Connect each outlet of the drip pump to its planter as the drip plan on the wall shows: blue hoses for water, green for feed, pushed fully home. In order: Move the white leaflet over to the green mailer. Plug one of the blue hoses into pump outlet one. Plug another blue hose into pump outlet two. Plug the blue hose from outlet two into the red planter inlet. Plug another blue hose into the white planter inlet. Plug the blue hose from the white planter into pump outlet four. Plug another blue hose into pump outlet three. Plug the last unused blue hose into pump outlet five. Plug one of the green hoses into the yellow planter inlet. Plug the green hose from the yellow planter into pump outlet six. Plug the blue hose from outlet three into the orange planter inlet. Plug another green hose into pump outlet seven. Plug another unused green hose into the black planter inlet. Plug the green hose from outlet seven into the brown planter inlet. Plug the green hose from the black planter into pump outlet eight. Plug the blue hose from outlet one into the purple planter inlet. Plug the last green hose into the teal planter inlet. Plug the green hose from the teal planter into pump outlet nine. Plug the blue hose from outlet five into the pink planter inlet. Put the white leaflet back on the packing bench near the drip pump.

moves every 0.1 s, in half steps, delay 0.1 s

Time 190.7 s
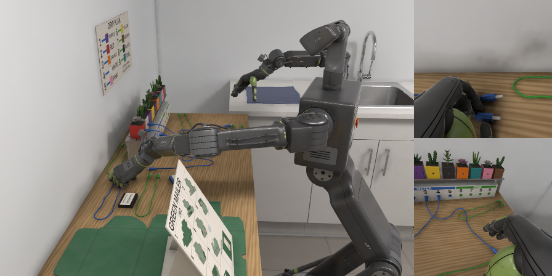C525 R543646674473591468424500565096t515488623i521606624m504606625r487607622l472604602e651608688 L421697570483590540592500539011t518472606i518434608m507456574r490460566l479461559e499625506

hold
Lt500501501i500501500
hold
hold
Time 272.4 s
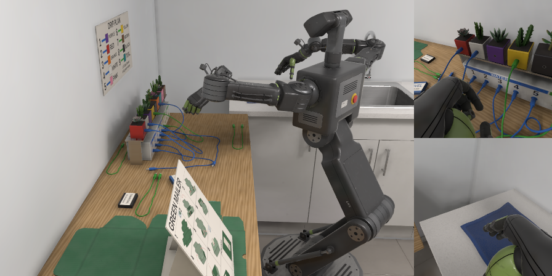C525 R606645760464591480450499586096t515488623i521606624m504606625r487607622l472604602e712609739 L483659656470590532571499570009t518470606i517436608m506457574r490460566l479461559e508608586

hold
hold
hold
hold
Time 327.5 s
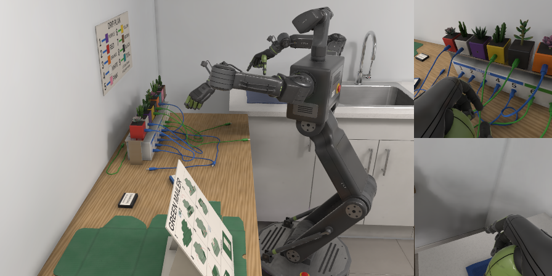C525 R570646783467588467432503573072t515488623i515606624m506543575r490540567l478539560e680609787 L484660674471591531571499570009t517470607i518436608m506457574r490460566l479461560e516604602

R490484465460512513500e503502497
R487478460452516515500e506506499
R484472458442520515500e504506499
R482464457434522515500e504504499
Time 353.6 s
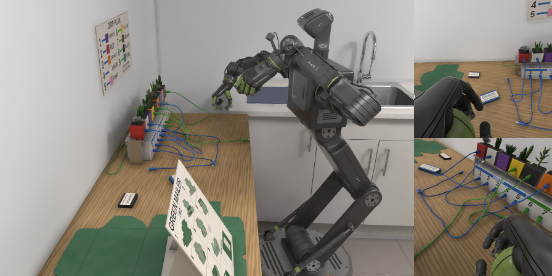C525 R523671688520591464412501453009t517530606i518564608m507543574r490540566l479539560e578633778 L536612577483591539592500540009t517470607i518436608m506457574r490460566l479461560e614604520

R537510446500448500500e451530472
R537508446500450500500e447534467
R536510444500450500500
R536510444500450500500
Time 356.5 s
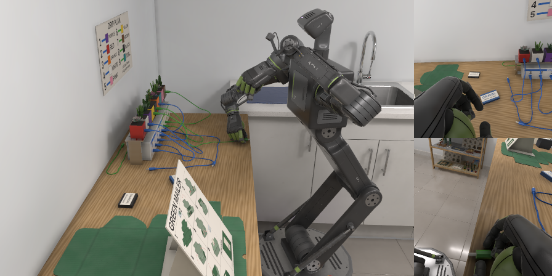C525 R545698660542591492477502403011t518528606i518566607m507543574r490540566l479539560e557656757 L536612577483591539592500540009t517470607i518436608m506457574r490460566l479461560e614604520

R503506503500500500500t500504501i500496501
hold
Rt499504500i500495500
Rt499503500i500495500
Ri500495500
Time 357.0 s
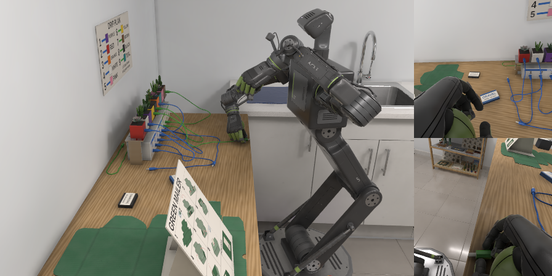C525 R545698660541591491477501403006t518531606i518562607m507543574r490540566l479539560e557656757 L536612577483591539592500540009t517470607i518436608m506457574r490460566l479461560e614604520

Rt499502501
Rt499500500i500499500
Rt500505498i501495498m500500498r500500498l500501498
Rt500509496i502491496m500500497r500500497l501500497
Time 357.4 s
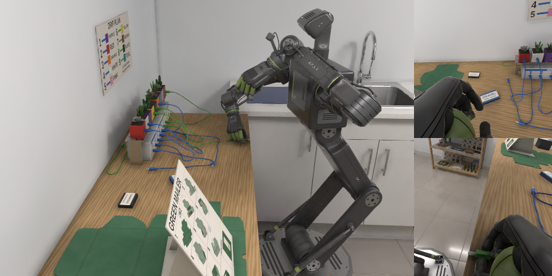C525 R545698660541591491477501403004t518533606i518559607m507543574r490540566l479539560e557656757 L536612577483591539592500540009t517470607i518436608m506457574r490460566l479461560e614604520

Rt500510495i502490495m500500497r500500497l501500497
R502502501t500510496m500500497r500500497l501500497
R502490501i501491496m500500497r500500497
R500476500m500500497r500500497l500500498
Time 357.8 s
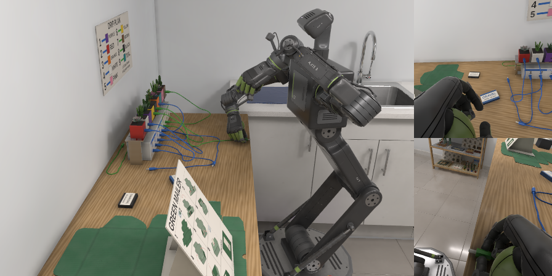C525 R545698660542591492477502403001t519534606i519557606m507543570r490540562l479539556e557656757 L536612577483591539592500540009t517470607i518436608m506457574r490460566l479461560e614604520

R497464503500504500500t500508496i501493497m500500497r500500497l500500498
R494456508500512500500t500505497i501496498m500500497l500500498e499474513
R482442521500528500500t500504498i501497499m500500497r500501497l500501498e511462530
R470432530498542500500m500500497e522454542
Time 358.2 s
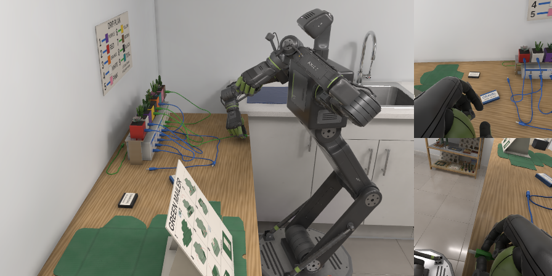C525 R544690661541591489471502404001t518534606i519557607m507543566r491540559l479539553e557651761 L536612577483591539592500540009t517470607i518436608m506457574r490460566l479461560e615604520

R465428535498548500500m500501498l500501499
R465428537500550500500i500496498r499501499l500501499
R466440539500550500500
R466454541500550500500t500505497i501495497m500501499r499501499l500501499
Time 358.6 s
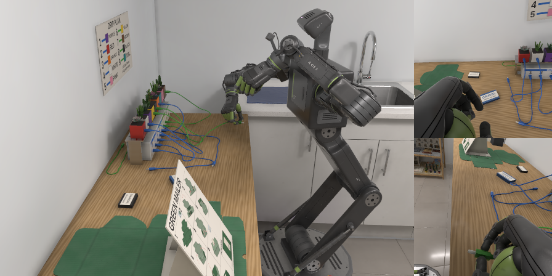C525 R535675668533591475438501421002t518534606i519557607m507544563r490542557l478541552e564641769 L536612577483591539592500540009t517470607i518436608m506457574r490460566l479461560e614604520

R469470542500550498500t500504498i501496498r500502499
R469482544500550500500
R470490548500552500500
R472494548500552500500
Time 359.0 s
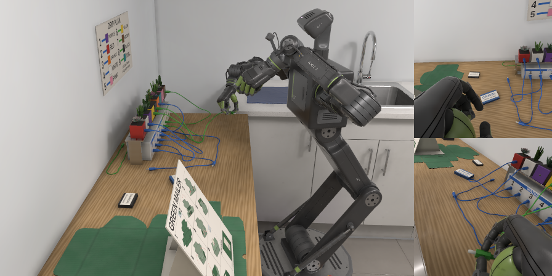C525 R527669677521591464413501450002t518534606i519557607m507545562r490543556l478542551e572635775 L536612577483591539592500540009t517470607i518436608m506457574r490460566l479461560e614604520

R472496546500550500500
R472496546500550500500
R472494546500550500500
R470494546500550500500
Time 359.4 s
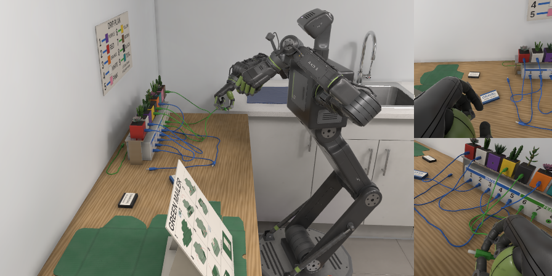C525 R520668687506591459401500487002t518534606i519557607m507545562r490543556l478542551e577632778 L536612577483591539592500540009t517470607i518436608m506457574r490460566l479461560e614604520

R470496546500552500500
R469496544500552500500
R466500541500550498500t500505497i501495497
R462504540500550498500t500506497i501494497
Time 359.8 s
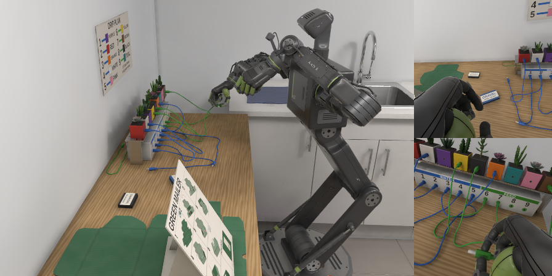C525 R512667697490591459403500525002t518534606i519557607m507545562r490543556l478542551e576633778 L536612577483591539592500540009t517470607i518436608m506457574r490460566l479461560e614604520

R457512535497550497500t500507496i501493496
R452520532495550495500t500509495i501492496
R447528527494550493500t501510495i502491496e457528473
R442530526494550493500t500508496i501492497
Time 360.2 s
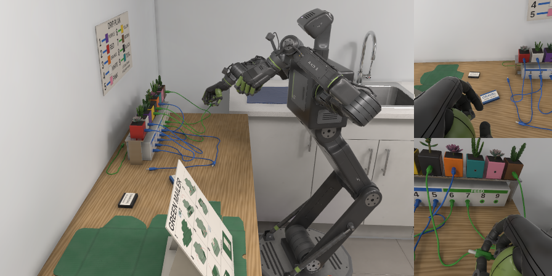C525 R500672705476590463422505563002t518534606i519557607m507545562r490543556l478542551e569638773 L536612577483591539592500540009t517470607i518436608m506457574r490460566l479461560e614604520

R442530524495550495500t500509495i501491496
R442532524493550496500t501510495i501491495
R442532524492550494500t501512495i502490495
R442530524492550494500
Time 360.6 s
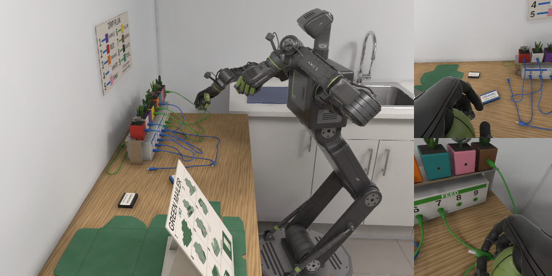C525 R488678710468589468447511584002t518534606i519557607m507545562r490543556l478542551e559646765 L536612577483591539592500540009t517470607i518436608m506457574r490460566l479461560e614604520

R440530524493550496500
R438532523493548496500
R439530518495540497500
R437528512498532499500e462508449
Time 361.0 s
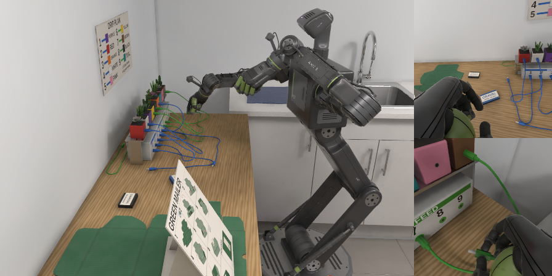C525 R475686715462589476481518597001t518535607i519557607m507545562r490543556l478542551e550651753 L536612577483591539592500540009t517470607i518436608m506457574r490460566l479461560e615604520

R438526508498524500500
R446522506500518500500
R468512503
R492500500500502502500
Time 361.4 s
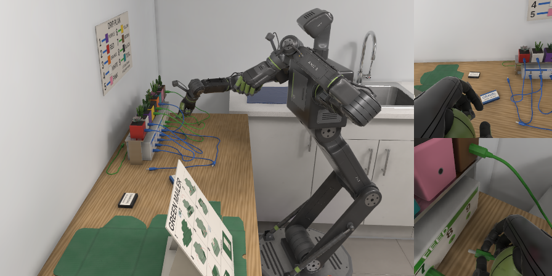C525 R462692717459590482498519598001t518535607i519557607m507545562r490543556l478542551e544651744 L536612577483591539592500540009t517470607i518436608m506457574r490460566l479461560e615604519

R502496501t501510495
Rt500506497i501494498
Rt500505497i501495498
hold
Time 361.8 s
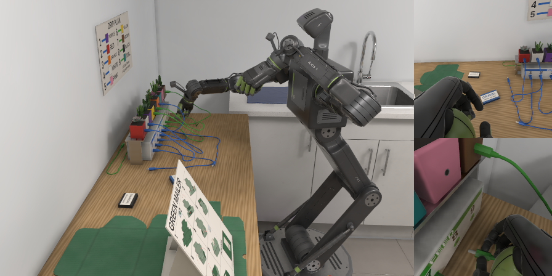C525 R462691717458589482498518598002t518534607i519557608m507545562r490543556l478542551e544652744 L536612577483591539592500540009t517470607i518436608m506457574r490460566l479461560e615604519

hold
hold
hold
hold
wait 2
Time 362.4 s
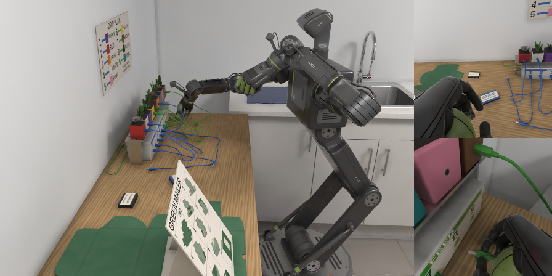C525 R462692717458589482498518598002t518534607i519557608m507545562r490543556l478542551e544652744 L536612577483591539592500540009t517470607i518436608m506457574r490460566l479461560e615604519

R492500502500512498500
R482500502499526496500
R477498499499530494500
R479500499499528496500
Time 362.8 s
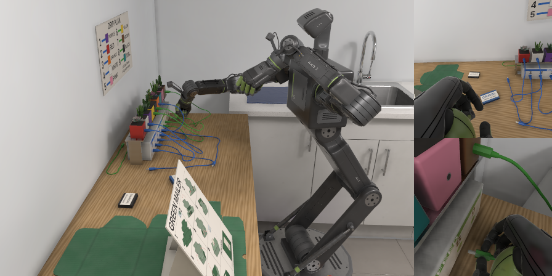C525 R458692718459590488513519597002t518534607i519557608m507545562r490543556l478542551e540651737 L536612577483591539592500540009t517470607i518436608m506457574r490460566l479461560e615604520

R485500499501518498500
R490498502
R496490501
R498488499
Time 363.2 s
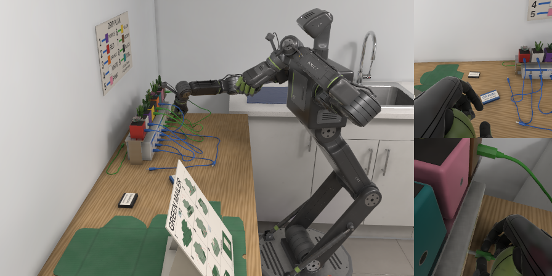C525 R456692718459591492521518596002t518534607i519557608m507545562r490543556l478542551e537650732 L536612577483591539592500540009t517470607i518436608m506457574r490460566l479461560e615604519

R498498500t501507497i501493496
R499508502t501506498i501494497
R499506502
R496496501498502500500
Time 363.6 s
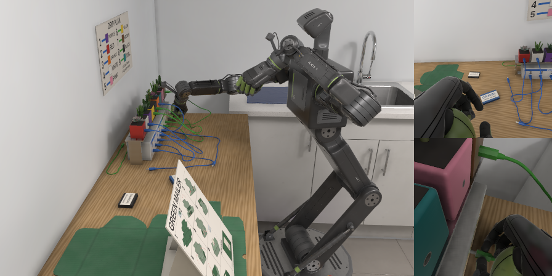C525 R455692718459591492521518596002t518534607i519557608m507545562r490543556l478542551e537650732 L536612577483590539592500540009t517470607i518436608m506457574r490460566l479461560e615604519

R496494501t501507497i501493497
Rt501508496i501492496
Rt501509496i502491495
Rt501510495i502490494
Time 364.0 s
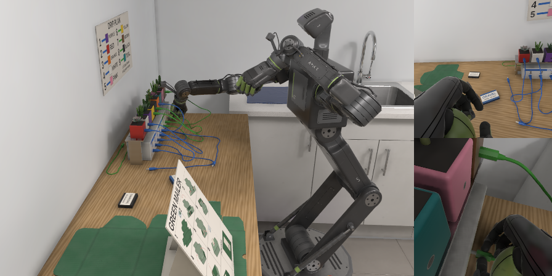C525 R455692718459591492522519596001t517534606i519557608m507545562r490543556l478542551e536649731 L536612577483591539592500540009t517470607i518436608m506457574r490460566l479461560e615604520

Rt502514493i503487492m500500501
R494498501500498500500t503521487i504481487r500499501l500500501
R490496500500496500500t504524485i505479485
R488496501500496500500i505478484
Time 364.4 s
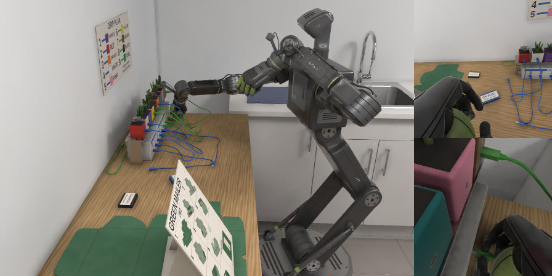C525 R454692717459591491521518596001t517535606i519557608m507545563r490543556l478542551e536649731 L536612577483590539592500540009t517470607i518436608m506457574r490460566l479461560e615604520

R488498501500496502500r500501499l500500499
R486496501500498502500m500500499
R484496500
R481496498
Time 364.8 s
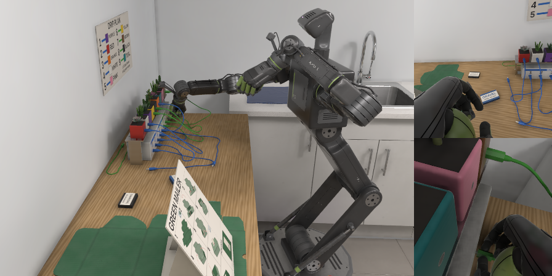C525 R453692717459591491520518596000t516536606i518557608m507545563r490543556l478542551e536649729 L536611577483590539592500540009t517470607i518436608m506457574r490460566l479461560e614604520

R479496499
R483494498
R485492497
R485490495
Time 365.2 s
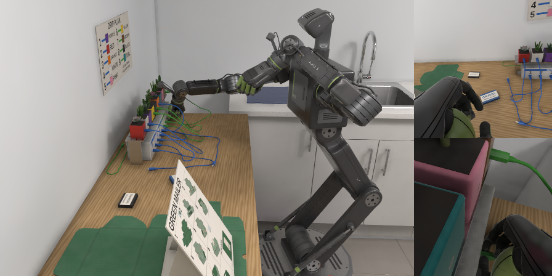C525 R452692718459591492520518596000t515536606i518557608m507545562r490543556l478541551e535648728 L536611577483591539592500540009t517470607i518436608m506457574r490460566l479461560e614604520

R487490495
R496492499500492502500
R503494503499488502500t504517489i504482488
R505494503498490500500t501506497i501493497
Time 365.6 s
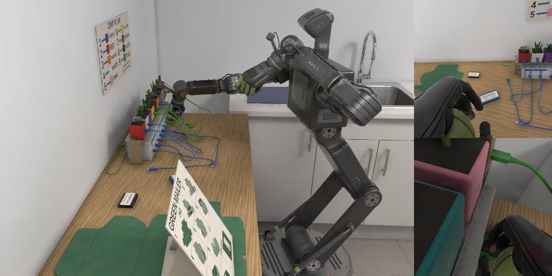C525 R452692718459591490516518597000t516536606i518557608m507545562r490543556l478541551e536649731 L536612577483591539592500540009t517470607i518436608m506457574r490460566l479461560e615604520

Rt499499500i500501500
Rt499497500i500503500
Rt499495500i499505500
Rt501494499i499506499m500499505r500498504l501499504
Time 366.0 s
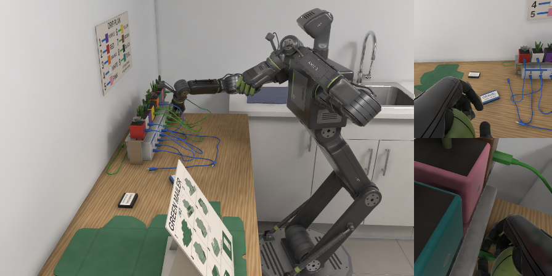C525 R452691718459591488514519597005t515533606i518561608m507545562r490543556l478541551e536649732 L536612577483591539592500540009t517470607i518436608m506457574r490460566l479461560e615604519

Rt501496500m500498507l501499503
Rt502499500i500502499m500499508r500498507l501498505
Rm499500506r500499504l500499503
R509492502500496502500i500499500m499500504r500500504
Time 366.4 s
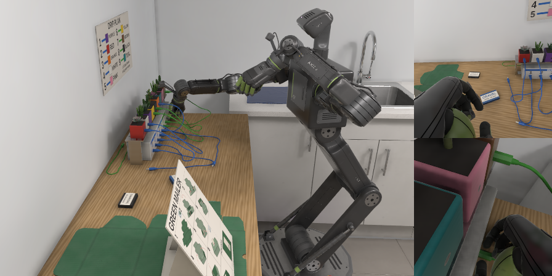C525 R452691718460591488514519597009t517530606i518565607m506543571r490541562l478539556e536649732 L536612577483591539592500540009t517470607i518436608m506457574r490460566l479461560e615604519

R515488501501492504500m500500503r500500502l500500502e508496525
R516486500501490506500r500500502
R515486501501492506500r500500502l501500502
R511492502
